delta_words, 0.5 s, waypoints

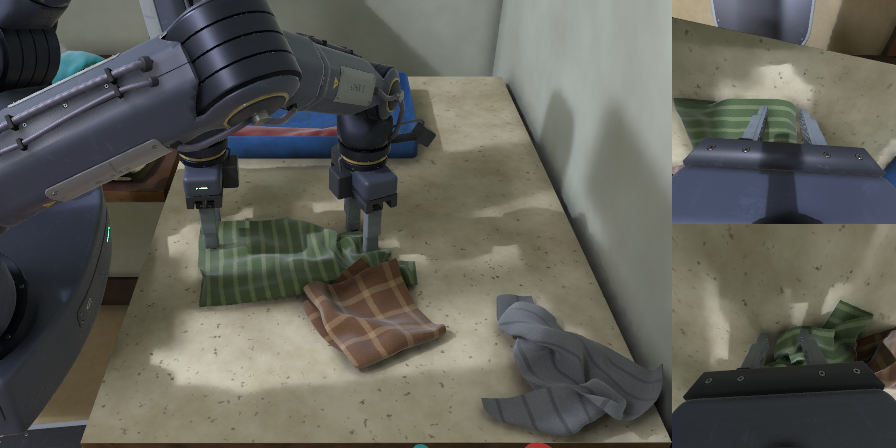R 37 597 798, 0 100 0, 42 0 -91, 46. L -179 597 809, -1 100 0, -9 0 100, 46. Base. Camera 611, 0 59 81, 100 0 0

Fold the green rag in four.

R down 2 cw 1 L down 4 B500500500
